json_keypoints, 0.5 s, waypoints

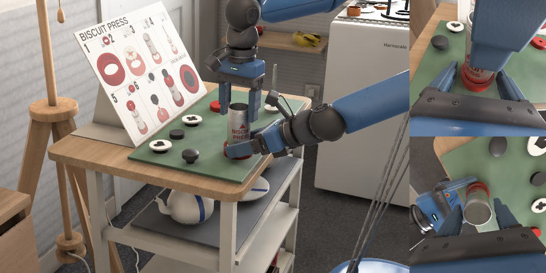R 472 159 113, 0 0 -100, 93 -36 0, 64. L 464 161 35, 85 -28 -45, -31 -95 0, 80. Base. Camera 273 1286 579, 22 -88 -42, -97 -24 0
{"right": {"points": [471.7, 158.8, 233.3, 432.8, 174.3, 113.3, 511.0, 144.1, 113.3]}, "left": {"points": [362.7, 194.6, 89.1, 449.0, 113.8, 34.9, 480.0, 209.1, 34.9]}, "base": [0.0, 0.0, 0.000]}

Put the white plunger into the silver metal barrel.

{"right": {"points": [470.2, 157.4, 261.8, 431.0, 172.9, 141.9, 509.1, 142.5, 141.7]}, "left": {"points": [341.6, 200.1, 109.3, 428.1, 119.1, 54.9, 458.9, 216.3, 54.9]}, "base": [-0.3, -0.8, 0.000]}
